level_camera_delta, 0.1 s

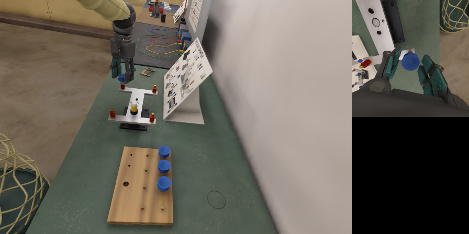R -160 390 717, -1 100 0, -90 -1 43, 52. Camera 1390, 11 62 77, 99 -17 0

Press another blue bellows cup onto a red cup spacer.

R506477491500500500500
